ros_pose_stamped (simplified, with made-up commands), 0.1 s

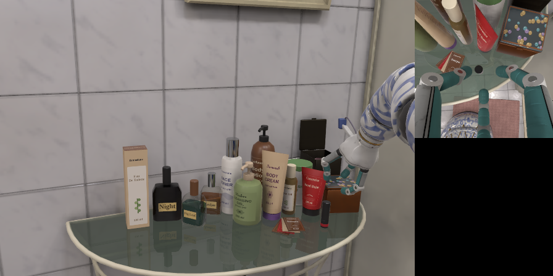R 691 -227 903, 54 -3 -84, -47 -84 -27, 43, tips 0 -30 147, 26 15 147, -26 15 147. Camera -9 441 1238, 89 -38 -25, -39 -92 1
pose: {position: {x: 0.6909, y: -0.2266, z: 0.9026}, orientation: {x: -0.919, y: 0.276, z: -0.275, w: 0.066}}
gripper: {position: 0.0435}
thumb: {thumb_x: 0.0000, thumb_y: -0.0298, thumb_z: 0.1468}
index: {index_x: 0.0260, index_y: 0.0151, index_z: 0.1469}
middle: {middle_x: -0.0256, middle_y: 0.0145, middle_z: 0.1469}

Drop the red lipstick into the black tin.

pose: {position: {x: 0.6724, y: -0.2145, z: 0.8839}, orientation: {x: -0.921, y: 0.267, z: -0.276, w: 0.067}}
gripper: {position: 0.0436}
thumb: {thumb_x: 0.0000, thumb_y: -0.0299, thumb_z: 0.1468}
index: {index_x: 0.0260, index_y: 0.0152, index_z: 0.1469}
middle: {middle_x: -0.0257, middle_y: 0.0145, middle_z: 0.1469}
